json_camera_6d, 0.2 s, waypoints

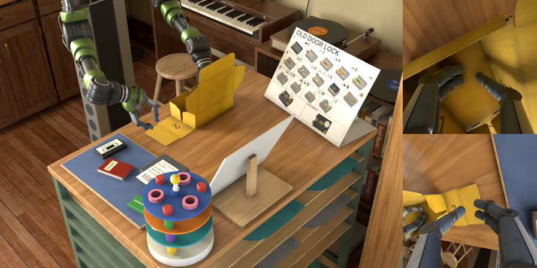R -176 -44 1850, 50 65 57, -74 67 -12, 16, tips 0 -17 145, 12 16 147, -12 16 147. L 48 -125 2055, 21 88 43, 22 39 -89, 20, tips 0 19 145, 12 -19 147, -12 -17 146. Base. Camera 1160, -4 -80 -60
{"right": {"position": [-0.176, -0.044, 1.850], "rotation": [0.456, 0.361, -0.814, -0.737, 0.665, -0.118], "gripper": 0.016, "thumb": [0.000, -0.017, 0.145], "index": [0.012, 0.016, 0.147], "middle": [-0.012, 0.016, 0.147]}, "left": {"position": [0.048, -0.125, 2.055], "rotation": [0.953, -0.283, 0.113, 0.222, 0.390, -0.894], "gripper": 0.020, "thumb": [0.000, 0.019, 0.145], "index": [0.012, -0.019, 0.147], "middle": [-0.012, -0.017, 0.146]}, "base": [0.000, 0.000, 0.000]}

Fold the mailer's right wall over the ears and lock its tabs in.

{"right": {"position": [-0.174, -0.017, 1.870], "rotation": [0.456, 0.362, -0.813, -0.738, 0.665, -0.118], "gripper": 0.016, "thumb": [0.000, -0.017, 0.146], "index": [0.012, 0.016, 0.147], "middle": [-0.012, 0.016, 0.147]}, "left": {"position": [0.047, -0.116, 2.066], "rotation": [0.952, -0.286, 0.110, 0.222, 0.396, -0.891], "gripper": 0.033, "thumb": [0.000, 0.020, 0.145], "index": [0.012, -0.019, 0.147], "middle": [-0.012, -0.043, 0.152]}, "base": [0.000, 0.000, 0.000]}
